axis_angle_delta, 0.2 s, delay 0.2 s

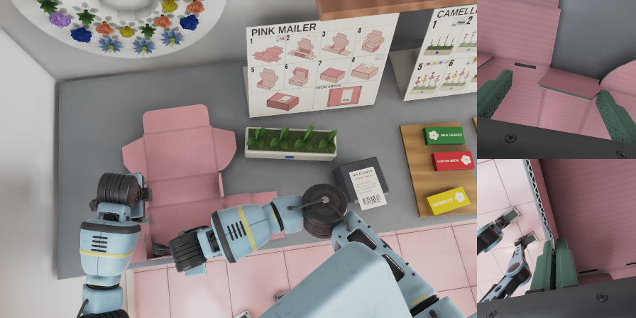R 415 96 63, 0 1 -100, 95 -30 0, 3. L 612 180 71, 2 -1 -100, 94 -33 2, 101. Base. Camera 368 -1 1015, 24 -12 -96, -43 -90 0

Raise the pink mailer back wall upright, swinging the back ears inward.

right position: 0.2 -0.1 -1.1; rotation: -0.29 -0.30 -0.91 0.8; gripper: 0.0
left position: -4.0 1.5 1.7; rotation: 0.13 0.99 0.01 1.0; gripper: 9.9
base: 0.0 0.0 0.0
